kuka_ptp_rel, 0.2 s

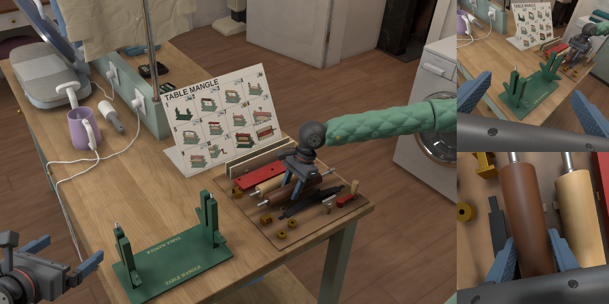R joints 92 55 -103 109 -81 62 -37, 744 -217 47, 2 34 -94, 100 -5 0, 43. L joints -45 83 62 119 -47 49 -41, 630 470 364, 53 -76 -37, -82 -58 0, 110. Torso joints 689. Base. Camera 1 536 1032, 64 -45 -62, -58 -81 -1

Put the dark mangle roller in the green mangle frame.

R: PTP_REL {A1 2.02, A2 0.34, A3 1.04, A4 0.41, A5 1.77, A6 2.20, A7 0.26}
R: GRIP(33.4)
L: PTP_REL {A1 0.08, A2 0.08, A3 0.12, A4 -0.07, A5 0.02, A6 0.11, A7 0.16}
SET_torso({t1 -2.1})
